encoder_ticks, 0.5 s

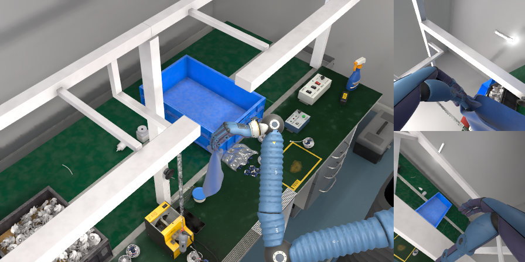R joints 154 -1 -111 27 -60 104 -154, 634 -12 1822, 0 0 -100, 100 0 0, 116, tips 15 -27 139, 23 111 142, 6 111 142, -11 111 137. L joints 62 48 -32 113 -10 -104 43, 755 522 1280, 37 62 -69, -53 -46 -71, 3, tips 10 -25 144, 17 -42 142, 5 -42 143, -10 -42 138. Torso joints 380. Camera 85 1394 2543, 45 -51 -73, -75 -66 0
3804,2040,781,2350,1371,3229,298,116,15,-27,139,23,111,142,6,111,142,-11,111,137,2753,2599,1680,3329,1934,860,2535,3,10,-25,144,17,-42,142,5,-42,143,-10,-42,138,380

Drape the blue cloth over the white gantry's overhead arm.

3804,2038,781,2346,1371,3230,296,116,15,-27,139,23,111,142,6,111,142,-11,111,137,2879,2568,1612,3194,1744,879,2562,0,16,-48,144,18,-28,135,5,-34,138,-10,-42,138,379
